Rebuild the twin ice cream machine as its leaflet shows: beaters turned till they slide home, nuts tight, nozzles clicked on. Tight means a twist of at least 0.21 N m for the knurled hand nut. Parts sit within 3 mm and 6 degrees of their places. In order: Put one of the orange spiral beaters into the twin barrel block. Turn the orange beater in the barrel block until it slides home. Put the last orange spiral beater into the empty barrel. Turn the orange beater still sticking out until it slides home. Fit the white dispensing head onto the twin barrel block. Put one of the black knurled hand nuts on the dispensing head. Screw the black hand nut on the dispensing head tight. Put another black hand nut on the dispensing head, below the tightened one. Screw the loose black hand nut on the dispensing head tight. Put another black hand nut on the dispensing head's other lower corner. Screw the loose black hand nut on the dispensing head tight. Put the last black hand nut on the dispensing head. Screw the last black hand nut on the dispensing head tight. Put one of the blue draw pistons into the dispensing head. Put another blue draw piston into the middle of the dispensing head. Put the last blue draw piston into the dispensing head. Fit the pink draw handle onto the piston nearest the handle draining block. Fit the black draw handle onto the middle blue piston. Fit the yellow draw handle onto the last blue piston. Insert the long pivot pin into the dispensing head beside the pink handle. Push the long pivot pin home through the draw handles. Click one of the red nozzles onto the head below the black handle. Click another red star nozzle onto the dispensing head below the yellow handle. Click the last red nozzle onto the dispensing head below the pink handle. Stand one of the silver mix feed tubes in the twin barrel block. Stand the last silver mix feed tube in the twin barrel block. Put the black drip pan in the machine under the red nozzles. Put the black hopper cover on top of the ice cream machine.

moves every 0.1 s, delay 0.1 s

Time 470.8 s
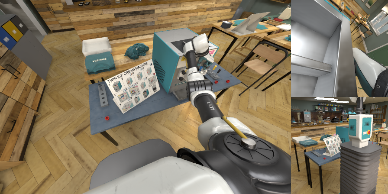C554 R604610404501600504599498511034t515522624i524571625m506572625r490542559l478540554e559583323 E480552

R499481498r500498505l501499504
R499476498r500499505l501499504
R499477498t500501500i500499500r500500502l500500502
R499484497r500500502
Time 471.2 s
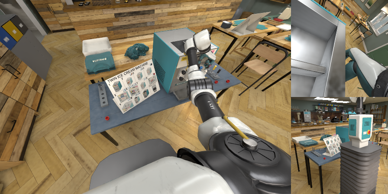C554 R604604404501600504599498511036t515521625i524572626m506572625r490540565l479539559e559580324 E480552

R499490498l500500501
hold
hold
hold
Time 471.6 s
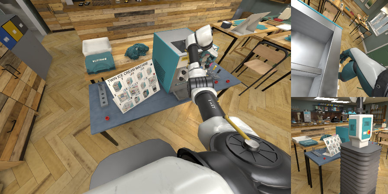C554 R604601404501600504599498511035t515522624i524572626m506572625r490540566l479539560e559579324 E480552

Rt500499500i500502500m500499500
Rt500492502i499510502m500491496
Rt499480501i496522501m499479480
Rt500473500i495527499m500474461
R500498498t500475497i494523496m501483457
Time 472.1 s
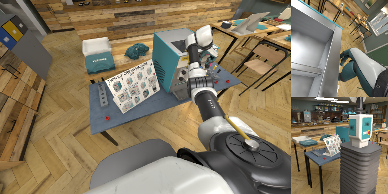C554 R603601404501600504599498511053t514503626i521594627m505550603r490540566l479539560e559579324 E480552

Ri495512497
Rm500498491
Rm500500497
Rm500500498
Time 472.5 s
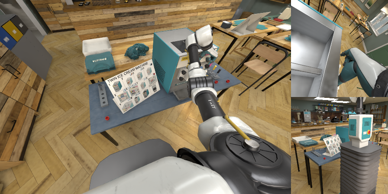C554 R604601404501600504599498511071t515488623i516605624m506543576r490540566l479539560e559579324 E480552

R499492498t500515501i499489501
R499483498t500513501
R499470498t500513501i499485501
R499458498t500511500i500487500
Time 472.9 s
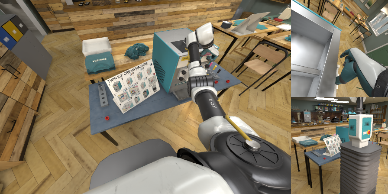C554 R604595404501600504599498511051t515502624i515593625m506544574r490540566l479539560e559577326 E480552

R499451498t500512500i500487500
R499448498t500511500i500489500
R499453498t500510500i500488500
R499463498t500509500i500488500
